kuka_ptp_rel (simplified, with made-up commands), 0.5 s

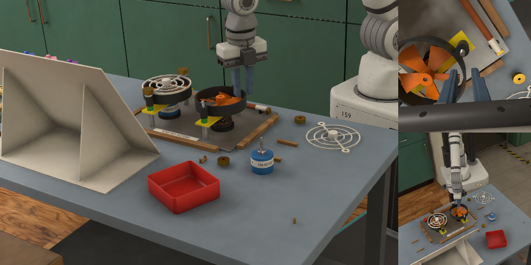R joints 18 12 120 0 48 -88, 464 -133 93, 1 0 -100, -94 35 -1, 20. Torso joints 433. Base. Camera 1481 894 699, -58 -68 -44, -74 67 -7

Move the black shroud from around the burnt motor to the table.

PTP_REL {A1 -0.07, A2 -0.23, A3 0.28, A4 -0.16, A5 -0.46, A6 0.17}
GRIP(0.8)
